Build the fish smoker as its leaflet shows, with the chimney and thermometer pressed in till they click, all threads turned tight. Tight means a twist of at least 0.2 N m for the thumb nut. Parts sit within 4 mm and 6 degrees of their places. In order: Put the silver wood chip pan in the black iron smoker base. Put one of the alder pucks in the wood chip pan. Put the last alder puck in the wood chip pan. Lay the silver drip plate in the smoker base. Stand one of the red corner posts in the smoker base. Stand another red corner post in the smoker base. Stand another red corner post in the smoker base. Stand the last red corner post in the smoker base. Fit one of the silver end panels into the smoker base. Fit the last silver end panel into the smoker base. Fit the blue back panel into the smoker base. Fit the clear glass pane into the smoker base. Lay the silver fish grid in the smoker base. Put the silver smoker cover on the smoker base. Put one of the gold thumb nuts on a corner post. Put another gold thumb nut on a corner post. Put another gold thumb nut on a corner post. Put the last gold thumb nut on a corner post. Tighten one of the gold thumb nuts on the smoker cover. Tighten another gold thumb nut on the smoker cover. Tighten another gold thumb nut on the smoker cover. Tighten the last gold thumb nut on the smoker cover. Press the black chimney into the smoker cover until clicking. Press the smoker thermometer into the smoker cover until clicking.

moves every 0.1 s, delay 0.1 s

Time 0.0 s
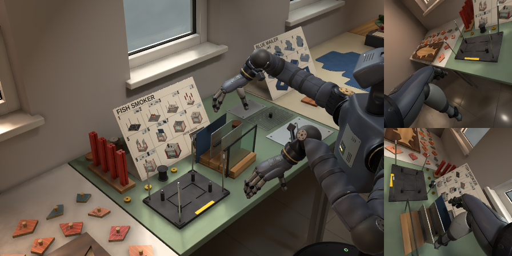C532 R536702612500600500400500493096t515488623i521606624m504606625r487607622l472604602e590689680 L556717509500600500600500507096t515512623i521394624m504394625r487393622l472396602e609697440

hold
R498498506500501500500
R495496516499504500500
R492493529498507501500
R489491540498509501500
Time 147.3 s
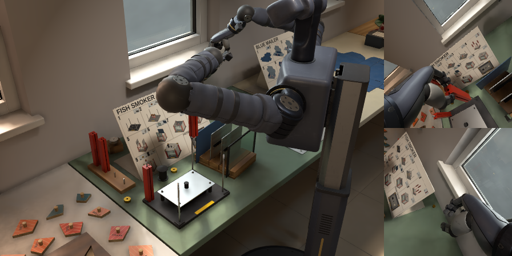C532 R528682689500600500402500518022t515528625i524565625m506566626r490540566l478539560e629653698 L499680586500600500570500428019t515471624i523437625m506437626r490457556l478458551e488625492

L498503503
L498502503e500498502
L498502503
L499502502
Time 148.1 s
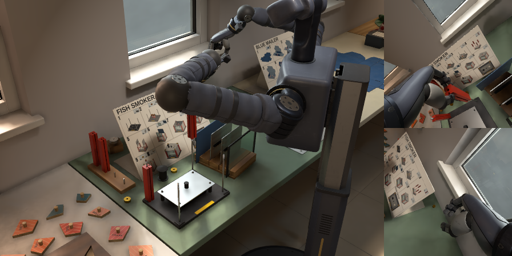C532 R528682689500600500402500518022t515528625i524565625m506566626r490540566l478539560e629653698 L498683588500600500570500428019t515471624i523437625m506437626r490457556l478458551e487625494

L500503500
L501503500
L501503500
hold
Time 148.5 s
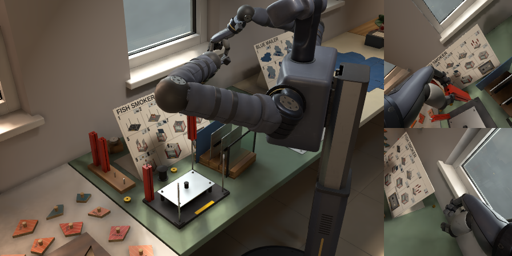C532 R528682689500600500402500518022t515528625i524565625m506566626r490540566l478539560e629653698 L498685588500600500570500428019t515471624i523437625m506437626r490457556l478458551e487626495

hold
Lt500483495i499508497
hold
L500503499
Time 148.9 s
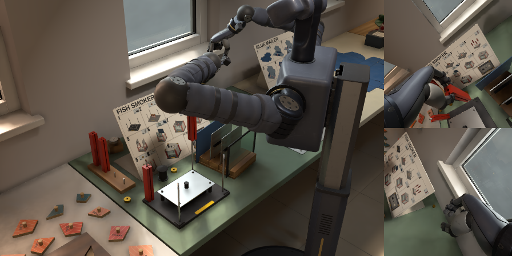C532 R528682689500600500402500518022t515528625i524565625m506566626r490540566l478539560e629653698 L498685588500600500570500428019t514471624i523437625m506437626r490457556l478458551e487627495

L501511498501499501500
L502518498
L502521497501499501500
L502529497
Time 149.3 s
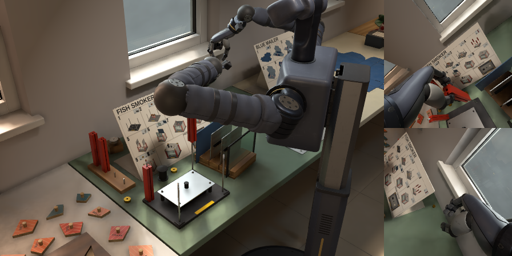C532 R529682689500600500402500518022t515528625i524565625m506566626r490540566l478539560e629653698 L498689588498600502570502429019t513471624i523438625m506437625r490457556l478458551e486628495

L500535498e494517506
L500541498e493520507
L500546498e492527508
L500548498498500500500e492529511
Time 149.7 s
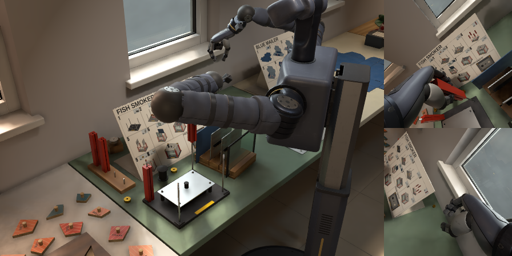C532 R529682689500600500402500518022t515528625i524565625m506566626r490540566l478539560e629653698 L498702588498600502571503429018t513471624i523438625m506437625r490457556l478458551e483635497

L500548498t504481495e493529511
L500538500499500500500
L501527499
L501517498
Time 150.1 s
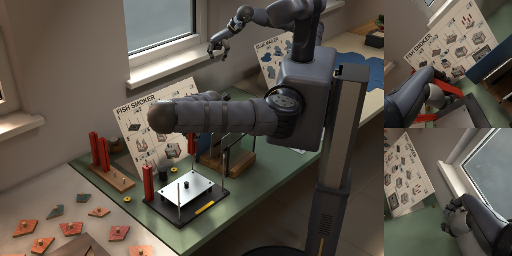C532 R528682689500600500402500518022t515528625i524565625m506566626r490540566l478539560e629653698 L498720588498600500571501429019t514472624i523438624m506438625r490457556l478458551e481646501

hold
hold
Lt501482494
hold
L502503498
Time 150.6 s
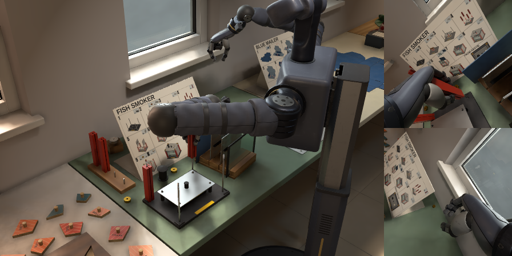C532 R528682689500600500402500518022t515528625i524565625m506566626r490540566l478539560e629653698 L498723588499600499571500429019t514472624i523438624m506438625r490457556l478458551e480649502

L502505498
L502506497
L503507497
L503507497501500501500
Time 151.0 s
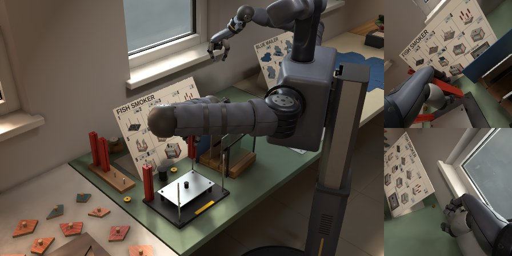C532 R528682689500600500402500518022t515528625i524565625m506566626r490540566l478539560e629653698 L498724588499600499571501429019t513472624i523438624m506438625r490457556l478458551e480650502

L503506497503500501500
L501497498500500501500
hold
hold
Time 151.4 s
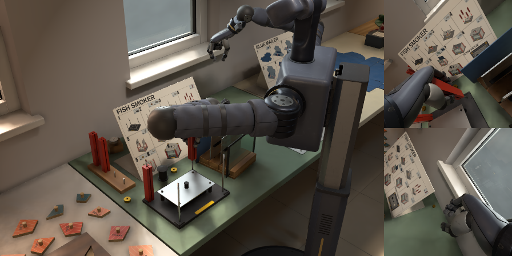C532 R528682689500600500402500518022t515528625i524565625m506566626r490540566l478539560e629653698 L498725588499600499571500429019t513472624i523438625m506438625r490457556l478458551e480651502

hold
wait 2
L502497497501500501500
L502495496
L502495497
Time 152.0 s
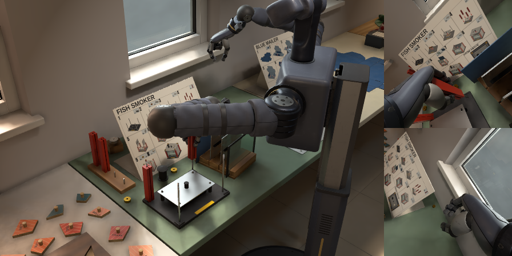C532 R528682689500600500402500518022t515528625i524565625m506566626r490540566l478539560e629653698 L498724588499600499571500429019t514472624i523438625m506438625r490457556l478458551e480651502

Lt500482495m500510496
hold
hold
hold
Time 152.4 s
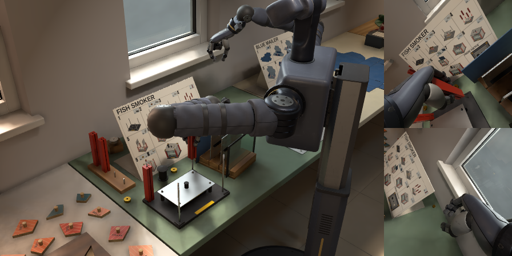C532 R528682689500600500402500518022t515528625i524565625m506566626r490540566l478539560e629653698 L498724588499600499571500429019t514471624i523438625m507438626r490457556l478458551e480651502

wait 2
L503497498500500502500
L503496498499500502500
L504496498498499502500
L504496499498499502500
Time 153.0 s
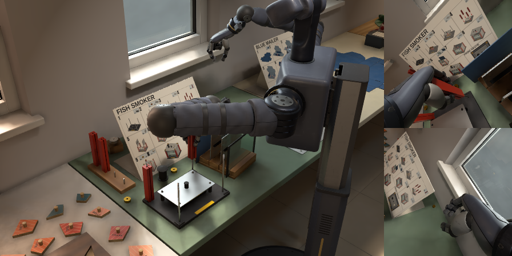C532 R528682689500600500402500518022t515528625i524565625m506566626r490540566l478539560e629653698 L498724588498600498571500430019t514471624i523438625m507438626r490457556l478458551e480650502

L504498499498500501500
L503501499499500501500
L503503498t500484495
L503503498500500501500
